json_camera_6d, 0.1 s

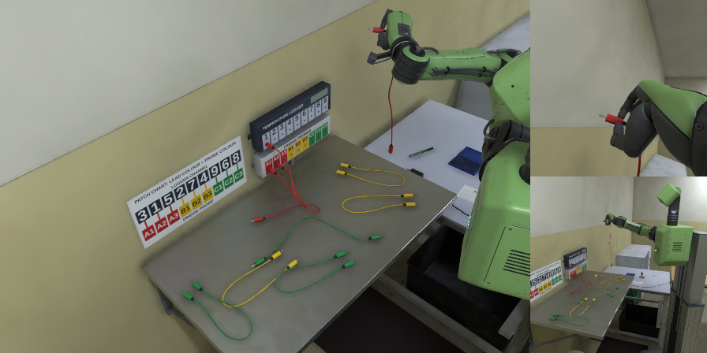R 313 -391 1209, -15 -16 98, 20 -97 -13, 1, tips 17 35 106, 18 57 107, 7 45 63, -10 43 56. Base. Camera 1030, -8 -76 -65
{"arm": {"position": [0.313, -0.391, 1.209], "rotation": [-0.968, -0.180, -0.175, 0.204, -0.970, -0.131], "gripper": 0.001, "thumb": [0.017, 0.035, 0.106], "index": [0.018, 0.057, 0.107], "middle": [0.007, 0.045, 0.063], "ring": [-0.010, 0.043, 0.056]}, "base": [0.000, 0.000, 0.000]}

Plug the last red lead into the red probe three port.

{"arm": {"position": [0.310, -0.385, 1.217], "rotation": [-0.963, -0.196, -0.185, 0.216, -0.971, -0.097], "gripper": 0.000, "thumb": [0.018, 0.046, 0.101], "index": [0.020, 0.048, 0.102], "middle": [0.007, 0.045, 0.063], "ring": [-0.010, 0.043, 0.056]}, "base": [0.000, 0.000, 0.000]}
